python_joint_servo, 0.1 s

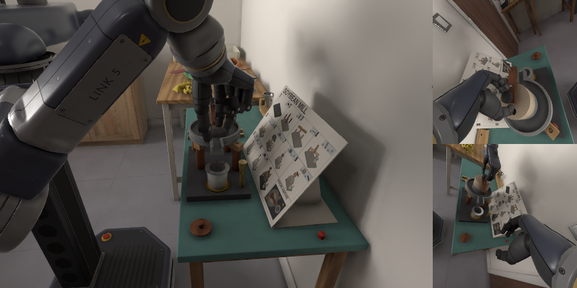R joints 69 87 -47 85 107 -102 -32, 440 -326 1101, 0 0 -100, 55 83 0, 38, tips 15 20 125, 24 73 126, 6 73 125, -10 40 66, -21 39 59. L joints 47 98 -81 100 106 -61 -11, 462 77 1000, 0 1 -100, -43 90 1, 37, tips 15 -21 124, 24 -72 125, 6 -72 125, -10 -41 62, -22 -40 57. Torso joints 516. Base. Camera 414 -720 1301, 6 86 -51, 100 -7 -1
right.servo_j([1.199, 1.513, -0.826, 1.484, 1.866, -1.786, -0.564])
right.gripper.move(0.038)
right.move_thumb(0.015, 0.020, 0.125)
right.move_index(0.024, 0.073, 0.126)
right.move_middle(0.006, 0.073, 0.125)
right.move_ring(-0.010, 0.040, 0.066)
right.move_little(-0.021, 0.039, 0.059)
left.servo_j([0.815, 1.713, -1.417, 1.753, 1.849, -1.065, -0.189])
left.gripper.move(0.037)
left.move_thumb(0.015, -0.021, 0.124)
left.move_index(0.024, -0.072, 0.125)
left.move_middle(0.006, -0.072, 0.125)
left.move_ring(-0.010, -0.041, 0.062)
left.move_little(-0.022, -0.040, 0.057)
torso.move(0.516)
base.move(0.000, 0.000, 0.000)

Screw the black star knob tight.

right.servo_j([1.199, 1.510, -0.829, 1.486, 1.863, -1.784, -0.565])
right.move_thumb(0.015, 0.019, 0.125)
right.move_little(-0.022, 0.039, 0.058)
left.servo_j([0.822, 1.766, -1.432, 1.891, 1.571, -1.039, 0.385])
left.gripper.move(0.036)
left.move_thumb(0.015, -0.022, 0.124)
left.move_ring(-0.010, -0.040, 0.065)
left.move_little(-0.022, -0.040, 0.059)
torso.move(0.517)
